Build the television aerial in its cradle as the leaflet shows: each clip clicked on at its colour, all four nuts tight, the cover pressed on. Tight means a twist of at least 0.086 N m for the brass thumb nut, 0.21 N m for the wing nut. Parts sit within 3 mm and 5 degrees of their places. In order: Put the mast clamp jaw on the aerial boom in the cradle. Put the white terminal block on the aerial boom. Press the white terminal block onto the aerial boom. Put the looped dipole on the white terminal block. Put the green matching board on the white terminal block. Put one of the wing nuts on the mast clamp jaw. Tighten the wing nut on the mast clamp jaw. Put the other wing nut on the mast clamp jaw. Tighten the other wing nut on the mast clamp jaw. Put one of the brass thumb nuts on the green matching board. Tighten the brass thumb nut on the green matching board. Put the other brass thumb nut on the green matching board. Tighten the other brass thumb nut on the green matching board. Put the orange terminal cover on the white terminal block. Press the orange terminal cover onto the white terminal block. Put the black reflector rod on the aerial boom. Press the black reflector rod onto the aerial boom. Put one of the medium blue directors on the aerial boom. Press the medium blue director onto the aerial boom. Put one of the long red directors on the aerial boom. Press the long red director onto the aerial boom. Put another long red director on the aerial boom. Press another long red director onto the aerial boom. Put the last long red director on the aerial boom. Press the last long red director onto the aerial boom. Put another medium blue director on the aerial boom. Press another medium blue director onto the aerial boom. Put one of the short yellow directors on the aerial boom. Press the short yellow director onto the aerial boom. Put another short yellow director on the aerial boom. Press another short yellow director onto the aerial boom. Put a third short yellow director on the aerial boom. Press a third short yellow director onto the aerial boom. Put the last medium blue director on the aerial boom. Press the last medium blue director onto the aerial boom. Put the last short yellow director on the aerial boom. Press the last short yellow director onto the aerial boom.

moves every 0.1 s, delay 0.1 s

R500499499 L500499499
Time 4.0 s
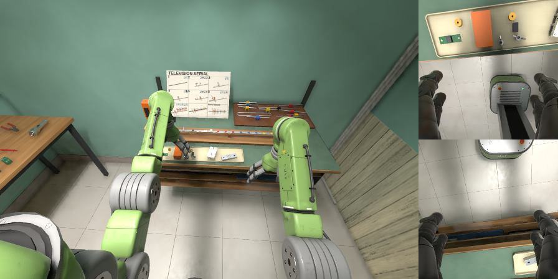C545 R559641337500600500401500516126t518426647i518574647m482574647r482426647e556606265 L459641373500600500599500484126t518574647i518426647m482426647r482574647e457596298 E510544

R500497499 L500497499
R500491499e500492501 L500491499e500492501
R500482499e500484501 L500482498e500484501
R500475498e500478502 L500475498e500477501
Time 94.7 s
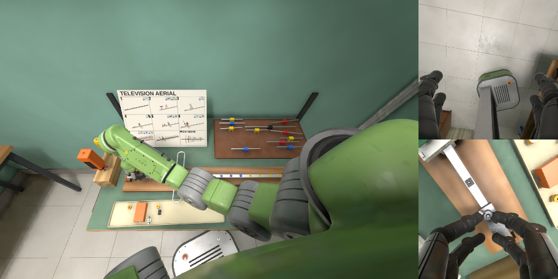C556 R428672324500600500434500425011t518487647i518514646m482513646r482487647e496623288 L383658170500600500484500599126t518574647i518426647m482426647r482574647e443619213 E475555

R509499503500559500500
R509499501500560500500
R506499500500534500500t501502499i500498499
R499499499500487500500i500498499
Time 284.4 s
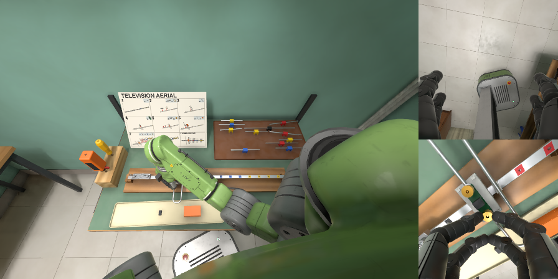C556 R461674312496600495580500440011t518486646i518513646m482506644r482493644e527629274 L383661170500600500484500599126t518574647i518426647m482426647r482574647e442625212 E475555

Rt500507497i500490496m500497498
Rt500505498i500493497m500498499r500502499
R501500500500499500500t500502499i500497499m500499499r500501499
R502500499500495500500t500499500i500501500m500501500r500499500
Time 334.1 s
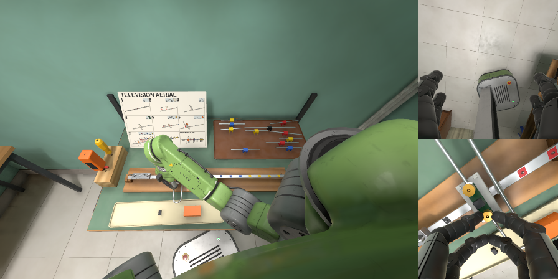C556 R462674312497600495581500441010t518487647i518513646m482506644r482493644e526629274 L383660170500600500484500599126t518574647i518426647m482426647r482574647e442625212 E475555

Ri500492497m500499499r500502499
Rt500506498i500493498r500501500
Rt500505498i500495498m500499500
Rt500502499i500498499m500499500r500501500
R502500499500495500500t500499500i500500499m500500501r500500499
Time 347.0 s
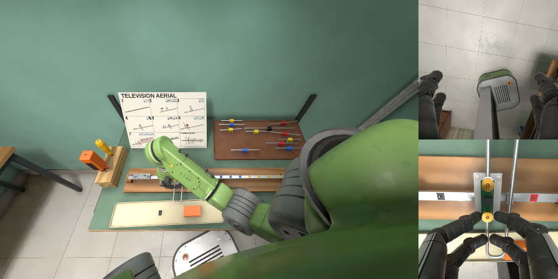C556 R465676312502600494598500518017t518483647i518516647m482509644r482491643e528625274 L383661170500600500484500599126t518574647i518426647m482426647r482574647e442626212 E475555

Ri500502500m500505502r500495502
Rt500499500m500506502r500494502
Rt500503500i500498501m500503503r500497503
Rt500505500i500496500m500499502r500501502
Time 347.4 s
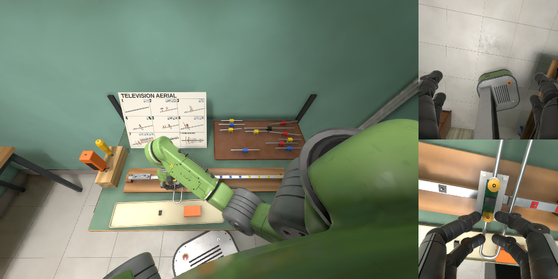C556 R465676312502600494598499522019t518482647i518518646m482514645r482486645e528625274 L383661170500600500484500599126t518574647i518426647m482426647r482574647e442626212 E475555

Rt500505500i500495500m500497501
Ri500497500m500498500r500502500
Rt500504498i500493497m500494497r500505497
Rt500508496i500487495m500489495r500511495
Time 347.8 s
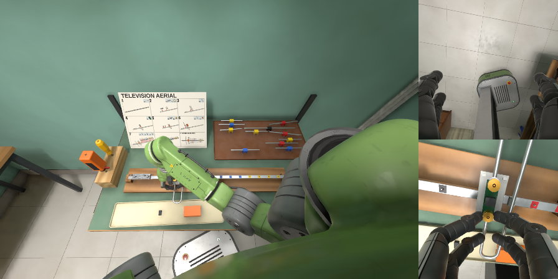C556 R465676312502600494598500522012t518486647i518515647m482513647r482487647e528625274 L383661170500600500484500599126t518574647i518426647m482426647r482574647e442626212 E475555

Rt500511494i500483492m500486493r500514493
Rt500511495i500485493r500510495
R501499500500504501500t500511495i500484493m500491496r500509496
R498499500500523501500t500511496
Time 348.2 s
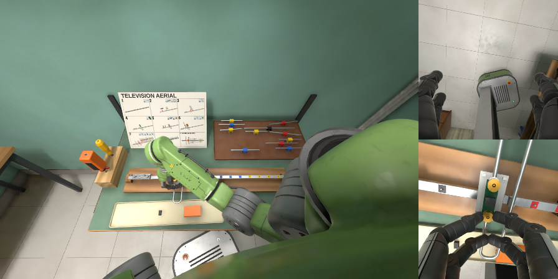C556 R465676312502600494598499522010t518487646i518513646m482506643r482494643e528625274 L383661170500600500484500599126t518574647i518426647m482426647r482574647e442626212 E475555

R496499500500540500500
R497499500500532500500
hold
R501500500500502500500
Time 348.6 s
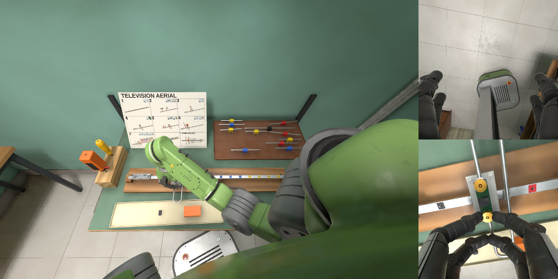C556 R463676312499600494598500482010t518487646i518513646m482506643r482494643e527627274 L383661170500600500484500599126t518574647i518426647m482426647r482574647e442626212 E475555

hold
Rt500509496i500488495m500493497r500506497
Rt500503499i500496499m500498499r500502499
R502499500500497500500t500499500i500501500m500501500r500499500
R504499500500485500500t500499500i500501500r500499500
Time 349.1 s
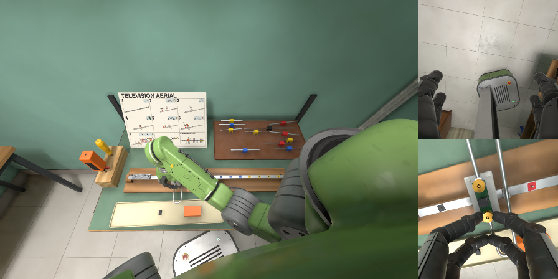C556 R463676312499600494598500480010t518487646i518513646m482506643r482494643e527627274 L383661170500600500484500599126t518574647i518426647m482426647r482574647e442626212 E475555

R506500499500473500500t500498500i500502500m500502500r500498500
R506500500500466500500t500498500i500502500m500502500r500498500
R506500500500467500500t500497500i500503500m500503500r500497500
R504499500500479500500i500502500
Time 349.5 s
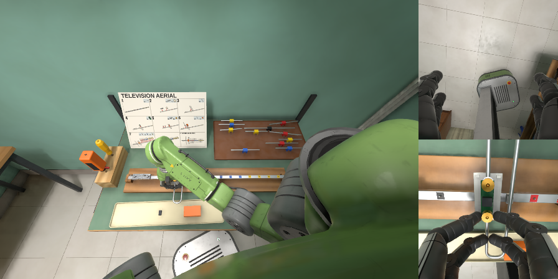C556 R465676312502600494598500520016t518484647i518516647m482508644r482491643e528625274 L383661170500600500484500599126t518574647i518426647m482426647r482574647e442626212 E475555

Rt500499500m500505501r500496501
Ri500501500m500506502r500495502
R501500500500500501500m500506502r500494502
Ri500501500m500505502r500495502
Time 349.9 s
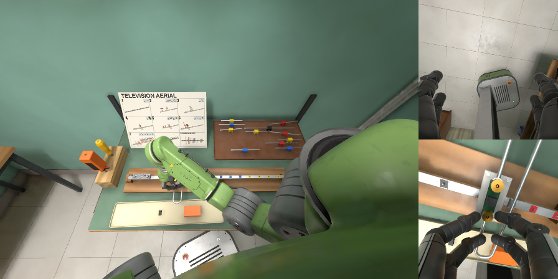C556 R466676312502600494595500532019t518482647i518517646m482514645r482487645e528624274 L383661170500600500484500599126t518574647i518426647m482426647r482574647e442626212 E475555

R502500500500500500500
R501499500m500502501r500498501
hold
Rt500503500i500497500m500498500r500502500
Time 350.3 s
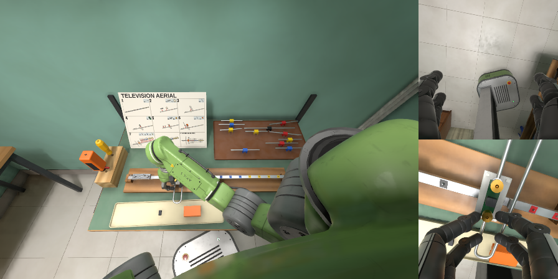C556 R466676312502600494595500532020t518482647i518518647m482517646r482483646e528624274 L383661170500600500484500599126t518574647i518426647m482426647r482574647e442626212 E475555

Rt500506500i500495500m500495500r500504500
hold
Rt500505500i500495500m500495500r500504500
Rt500502499i500498499m500499500r500501500
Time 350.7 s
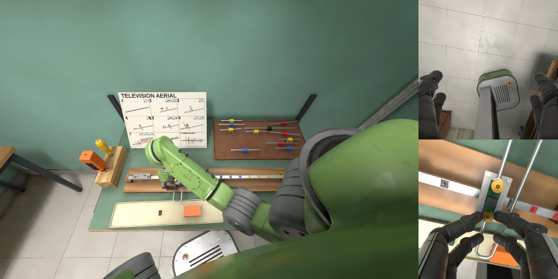C556 R465676312502600494595500532014t518486647i518515647m482514647r482486646e528624274 L383661170500600500484500599126t518574647i518426647m482426647r482574647e442626212 E475555

Rt500506497i500492496m500494497r500506497
R501500500500501500500t500511495i500485494m500488495r500511495
Rt500513494i500483492m500486493r500514493
R501499500500504500500i500483493m500490495r500510496
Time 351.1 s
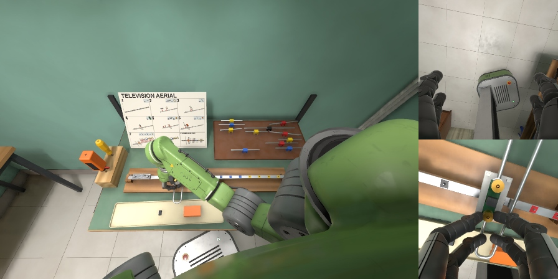C556 R465676312502600494595500531011t518487647i518514646m482506644r482493643e528624274 L383661170500600500484500599126t518574647i518426647m482426647r482574647e442626212 E475555

R498499500500523500500
R496500500500540500500
R497500500500531500500t500511496i500485494m500494497r500507497
R500500500500513501500t501512495i500484493m500492496r500508496
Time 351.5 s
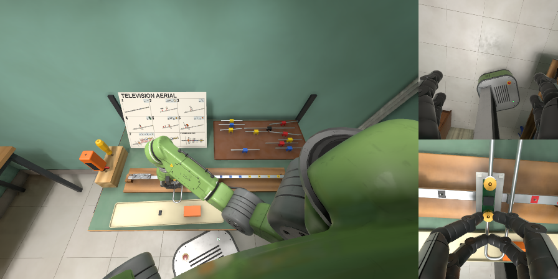C556 R464676312500600493600500495010t518487646i518513646m482505643r482494643e527627274 L383661170500600500484500599126t518574647i518426647m482426647r482574647e442626212 E475555

hold
R502499500500500500500
Rt500512495r500508497
hold
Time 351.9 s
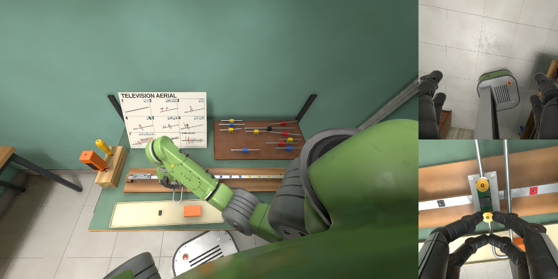C556 R464676312499600493600500491010t518487647i518513646m482505643r482494643e527627274 L383661170500600500484500599126t518574647i518426647m482426647r482574647e442626212 E475555

Rt500509496i500488495m500494497r500506497
R502500499500499500500t500503499i500496499m500498499r500502499
R502500499500495500500t500499500i500501500m500501500r500499500
R505499500500477500500t500499500m500501500r500499500
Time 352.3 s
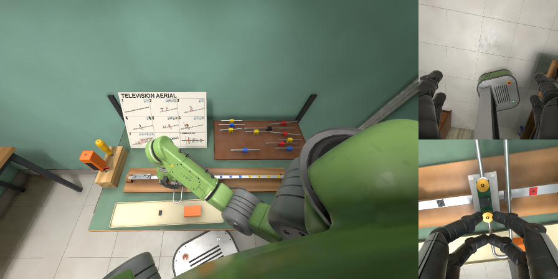C556 R464676312500600493600500494012t518486647i518514646m482506644r482493643e527627274 L383661170500600500484500599126t518574647i518426647m482426647r482574647e442626212 E475555

R507499501500460500500t500499500i500502500m500502500r500498500
R505500501500469500500t500498500i500502500m500502500r500498500
R503500500500488500500t500497500i500503500m500503500r500497500
hold
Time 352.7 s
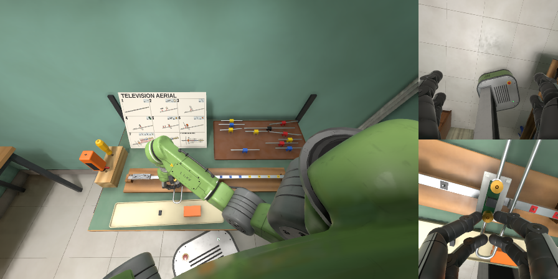C556 R465676312502600494595500532017t518483647i518516646m482509644r482491644e528624274 L383661170500600500484500599126t518574647i518426647m482426647r482574647e442626212 E475555

Ri500501500m500506501r500495501
Rt500504499i500498500m500503503r500497503
Rt500506499i500496500m500501503r500499503
Rt500506500i500496500
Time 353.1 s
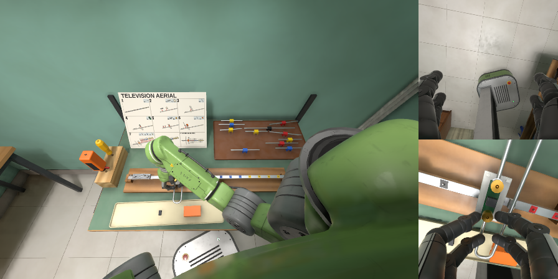C556 R466676312502600494595500532015t518485647i518516646m482513646r482487646e528624274 L383661170500600500484500599126t518574647i518426647m482426647r482574647e442626212 E475555

Rt501500500i500496500m500497500r500503500
Rt500502499i500497499m500497499r500503499
Rt500508496i500489495m500489495r500510495
Rt500514494i500482492m500483492r500517492
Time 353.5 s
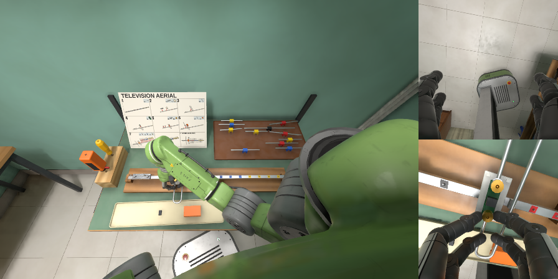C556 R466676312502600494595500532012t518486647i518514646m482509645r482491645e528624274 L383661170500600500484500599126t518574647i518426647m482426647r482574647e442626212 E475555

Rt500516493i500480490m500482491r500517491
R500499500501503501500i500480491
R498499499501518501500r500514493
R497499499500533500500m500486493
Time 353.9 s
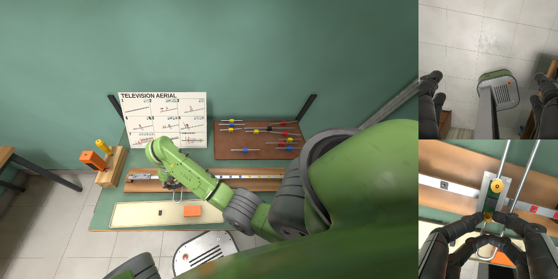C556 R465676312501600494598500522010t518487646i518513646m482505644r482494643e528625273 L383661170500600500484500599126t518574647i518426647m482426647r482574647e442626212 E475555

R495499500499541500500t500512495i500483493m500489495r500511495
R495499500500539500500i500482492m500488494r500512494
R498500500500525500500t500514494i500480491m500486493r500514493
R500500500500510500500
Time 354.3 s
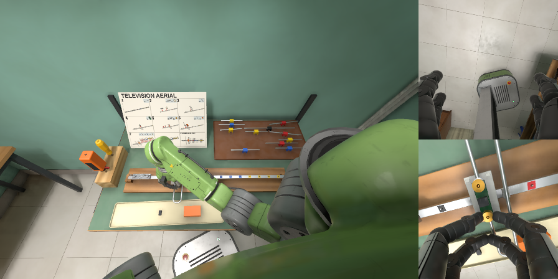C556 R463676312499600494596500472010t518487646i518513646m482505644r482494644e527628274 L383661170500600500484500599126t518574647i518426647m482426647r482574647e442626212 E475555

Rt501512495i500483493m500489495r500511495
Rt501511496i500485494m500491496r500509496
Rt501506498i500491497m500495498r500505498
R502499500500499500500t500502499i500497499m500498499r500502499
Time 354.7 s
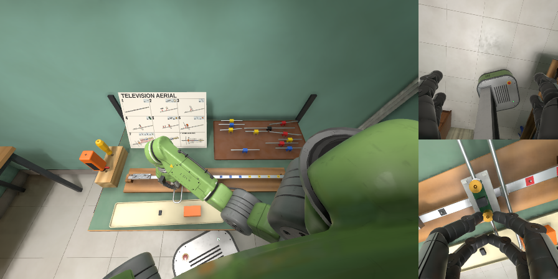C556 R463676312499600494595500470011t518487647i518513646m482505644r482494644e527628274 L383661170500600500484500599126t518574647i518426647m482426647r482574647e442626212 E475555

R502499500500496500500t499500500i500500499m500500499r500500499
R504500500500482500500t499499500i500501500m500501500r500499500
R506500500500468501500i500501500m500501500r500499500
R507499500500460501500t500498499i500502500m500502500r500498500
